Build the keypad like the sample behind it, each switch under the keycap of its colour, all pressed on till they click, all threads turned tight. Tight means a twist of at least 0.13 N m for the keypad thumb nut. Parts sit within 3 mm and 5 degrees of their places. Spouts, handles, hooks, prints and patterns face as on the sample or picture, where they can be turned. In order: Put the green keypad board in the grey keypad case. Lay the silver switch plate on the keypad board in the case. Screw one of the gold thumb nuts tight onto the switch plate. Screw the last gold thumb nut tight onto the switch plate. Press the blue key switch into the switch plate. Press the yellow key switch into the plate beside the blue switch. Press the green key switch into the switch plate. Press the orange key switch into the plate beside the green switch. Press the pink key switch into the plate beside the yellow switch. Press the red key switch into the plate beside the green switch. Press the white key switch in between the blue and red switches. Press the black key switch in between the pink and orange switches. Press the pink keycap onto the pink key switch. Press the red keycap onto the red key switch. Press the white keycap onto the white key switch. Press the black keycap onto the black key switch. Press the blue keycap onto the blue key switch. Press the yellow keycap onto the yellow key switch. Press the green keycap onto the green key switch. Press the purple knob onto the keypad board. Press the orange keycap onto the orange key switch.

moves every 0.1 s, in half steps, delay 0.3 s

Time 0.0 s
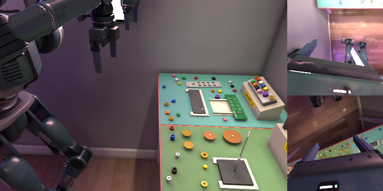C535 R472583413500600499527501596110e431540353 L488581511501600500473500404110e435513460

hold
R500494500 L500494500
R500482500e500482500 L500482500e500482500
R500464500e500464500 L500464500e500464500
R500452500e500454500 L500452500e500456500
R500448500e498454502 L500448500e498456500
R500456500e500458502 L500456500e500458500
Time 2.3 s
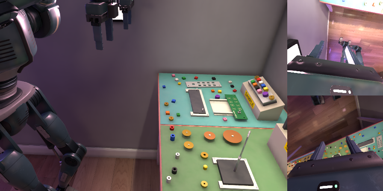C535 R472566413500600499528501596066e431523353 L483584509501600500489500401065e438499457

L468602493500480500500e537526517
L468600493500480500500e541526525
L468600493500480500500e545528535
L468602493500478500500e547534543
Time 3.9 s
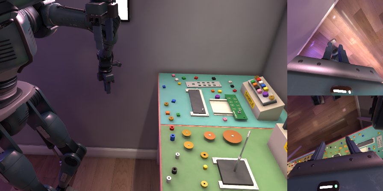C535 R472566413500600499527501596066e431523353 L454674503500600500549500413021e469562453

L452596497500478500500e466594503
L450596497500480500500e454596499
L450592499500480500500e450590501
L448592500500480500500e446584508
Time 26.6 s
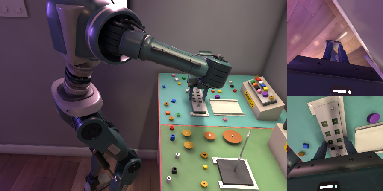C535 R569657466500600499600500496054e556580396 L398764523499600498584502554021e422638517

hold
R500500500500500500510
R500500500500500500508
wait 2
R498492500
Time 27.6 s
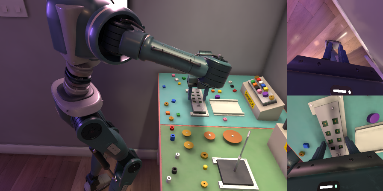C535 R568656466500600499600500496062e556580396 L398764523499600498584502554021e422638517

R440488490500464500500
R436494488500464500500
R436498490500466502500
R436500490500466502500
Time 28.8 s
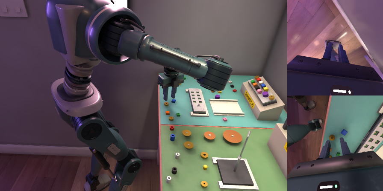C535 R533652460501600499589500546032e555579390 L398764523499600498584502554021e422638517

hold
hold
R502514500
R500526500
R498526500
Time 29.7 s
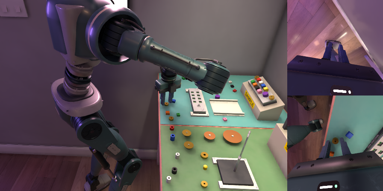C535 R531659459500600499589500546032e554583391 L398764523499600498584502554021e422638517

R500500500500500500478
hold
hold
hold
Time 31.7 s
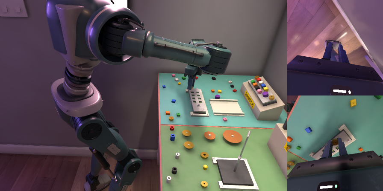C535 R565649481500600499550501587020e559576409 L398764523499600498584502554021e422638517

hold
R500500500
hold
R500500500
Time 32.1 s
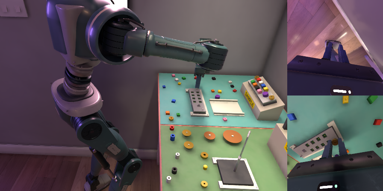C535 R573651487500600499530501595020e559577416 L398764523499600498584502554021e422638517

R500504500
R500506500
R500506500
R500508498
R500510498
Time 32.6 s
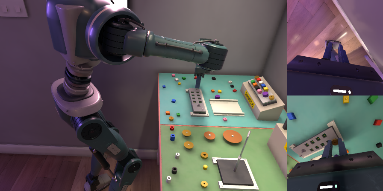C535 R573651487500600499530501595020e559577416 L398764523499600498584502554021e422638517

R500510500
R500510500
R500508500
hold
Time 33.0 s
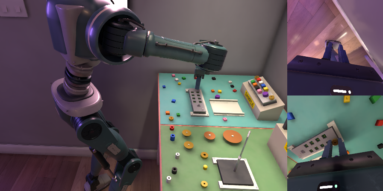C535 R573653486500600499530501595020e559577417 L398764523499600498584502554021e422638517

hold
R500506500500542500500
R500506500500586500500
R500506500500604500500
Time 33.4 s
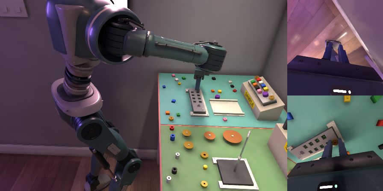C535 R573654487500600499530501595020e559578417 L398764523499600498584502554021e422638517

R500506500500606500500
R500506500500604500500
R500506500500606500500
R500506500500606500500
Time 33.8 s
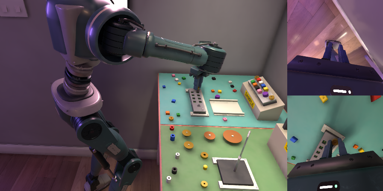C535 R573654487500600499579501561020e558579417 L398764523499600498584502554021e422638517

R500506500500606500500
R500506500500606500500
R500506500500606500500
R500506500500604500500
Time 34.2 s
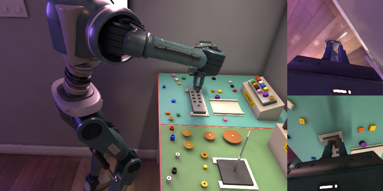C535 R573654487500600499599500488020e558581416 L398764523499600498584502554021e422638517

R500506500500606500500e498506498
R500506500500606500500
R500506500500606500500
R500506500500606500500
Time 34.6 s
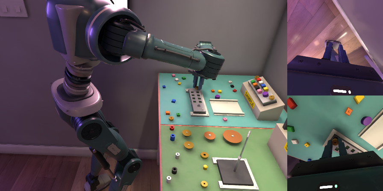C535 R573654487500600499562499421020e557583416 L398764523499600498584502554021e422638517

R500506500500604500500
R500506500500606500500
R500506500500608500500
R500506500500606500500
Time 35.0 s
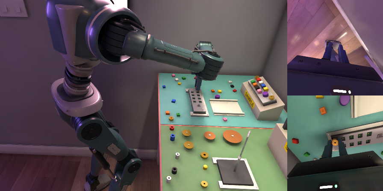C535 R573654487500600499488499401020e557585415 L398764523499600498584502554021e422638517

R500506500500604500500
R500506500500606502500e498508502
R500506500500600502510
R500506500500562500506
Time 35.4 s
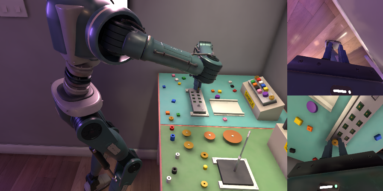C535 R573654487501600499421500438020e556587415 L398764523499600498584502554021e422638517

R500504500500524500500
hold
R500498500500492500500
R500500500500454500500
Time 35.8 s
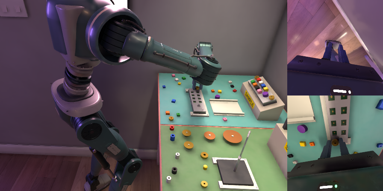C535 R573655487500600499400500491026e555589415 L398764523499600498584502554021e422638517

R500500500500412500500
R500500500500394500500
R500500500500392500500
R502500500500390500500
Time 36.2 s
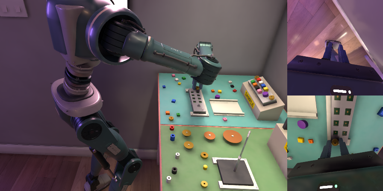C535 R573655487500600499405500468026e555589415 L398764523499600498584502554021e422638517

R500500500500390500500
R500500500500390500500
R500498500500390500500
R500500500500390500500
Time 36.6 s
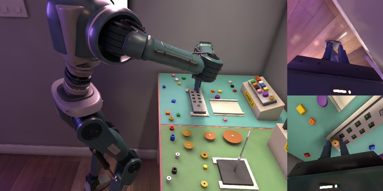C535 R573655487500600499459499409026e556586415 L398764523499600498584502554021e422638517

R500500500502392500500
R500500500502390500500
R500500500500388500500
R500500500500388500500e504484504
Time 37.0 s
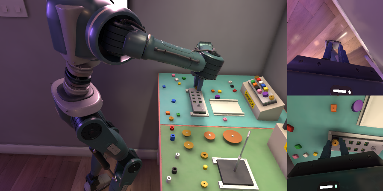C535 R573655487500600499539499408026e557584416 L398764523499600498584502554021e422638517

R500500500500390500500
R500498500500390500500
R498500500500388500500
R500500500500390500500
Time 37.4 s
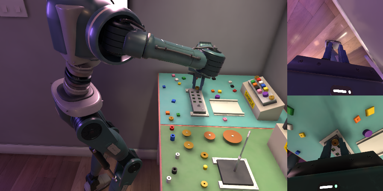C535 R573655487500600499594500467026e558582416 L398764523499600498584502554021e422638517

R500500500500390500500
R500500500500390500500
R500500500500390500500
R500500500500388500500
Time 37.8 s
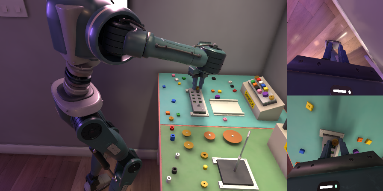C535 R573655487500600499588500547026e558580416 L398764523499600498584502554021e422638517

R500500500500388502500
R500500500500390502500
R500500500502390500500
R500500500502390500500
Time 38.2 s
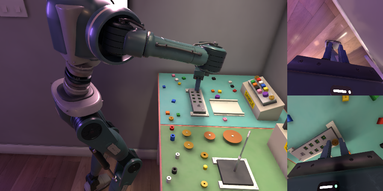C535 R573655486500600499525501597026e558579417 L398764523499600498584502554021e422638517

R500498500500388500500
R500500500500390500500
R500500500500398500500e502488504
R502500500500434498500
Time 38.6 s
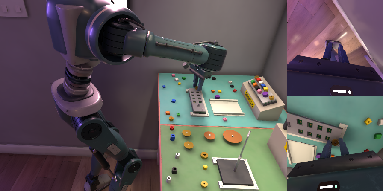C535 R573655486500600499445500583026e559578417 L398764523499600498584502554021e422638517

hold
hold
R500500500500500500484
hold
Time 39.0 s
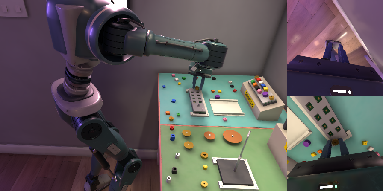C535 R573655487500600499408501538026e559576417 L398764523499600498584502554021e422638517

hold
hold
hold
hold
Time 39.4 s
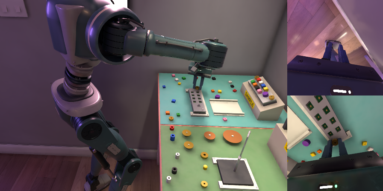C535 R573655487500600499407501538020e559576417 L398764523499600498584502554021e422638517

R500500500500546500500
R500500500500592500500
R500500500500610500500
R500500500500612500500
R500500500500610502500
R500500500500610502500
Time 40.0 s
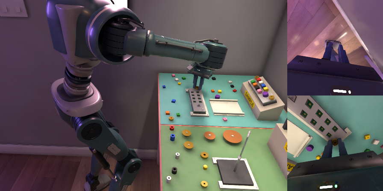C535 R573655487500600499425501566020e559576417 L398764523499600498584502554021e422638517

R500500500500608500500
R500500500500610500500
R500500500500612500500
R500500500500610500500
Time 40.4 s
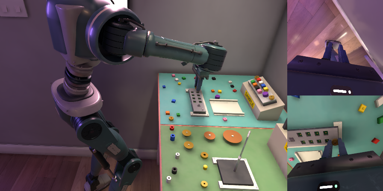C535 R573655487500600499498501600020e559578417 L398764523499600498584502554021e422638517

R500500500500610500500e500502500
R500500500500610500500
R500500500500612500500
R500500500500610500500
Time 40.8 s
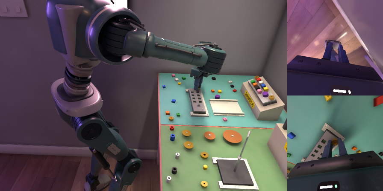C535 R573655486500600499573501568020e558580416 L398764523499600498584502554021e422638517

R500500500500608500500
R500500500500610500500
R500500500500610500500
R500500500500610500500
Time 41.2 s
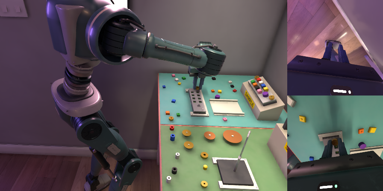C535 R573655486500600499600500493020e558581416 L398764523499600498584502554021e422638517

R500500500500612500500
R500500500500610500500
R500500500500610500500e498506502
R500500500500610500500
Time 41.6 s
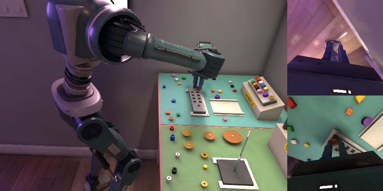C535 R573655486500600499562499422020e557583415 L398764523499600498584502554021e422638517

R500500500500610500500
R500500500500610502500
R500500500500610502500
R500500500500610500500
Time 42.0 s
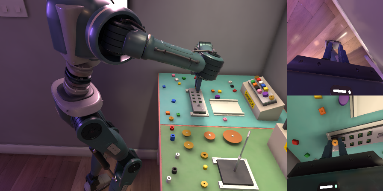C535 R573655487501600499484499401020e557585415 L398764523499600498584502554021e422638517

R500500500500612500500
R500500500500602500510
R500500500500566500507e500500500
hold
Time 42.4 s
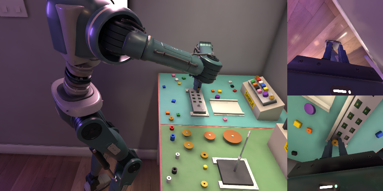C535 R573655487500600499417500445020e556588415 L398764523499600498584502554021e422638517

R502500500500504500500
R500500498500492500500
R498500500500454500500
R500500500500412500500
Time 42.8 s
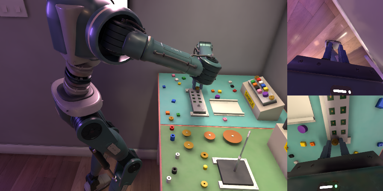C535 R573655487500600499400500491027e555589415 L398764523499600498584502554021e422638517

R500500500500392500500
R500500500500390500500
R500498500500390500500
R500500500500388500500
